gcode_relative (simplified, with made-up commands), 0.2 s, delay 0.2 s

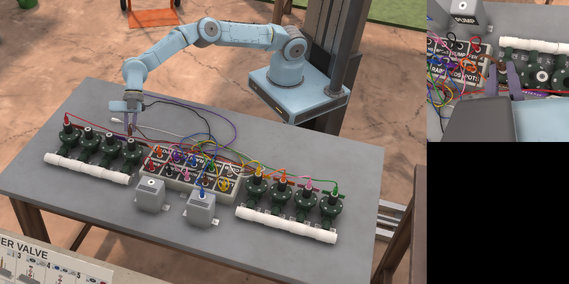R 837 142 153, 40 65 -65, 87 -50 3, 13. Base. Camera 1264 1303 1268, -39 -60 -69, -85 52 3

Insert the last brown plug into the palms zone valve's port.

G91 G1 X0.1 Y1.2 Z-3.8 A0.0 B0.0 C0.0 S0.0
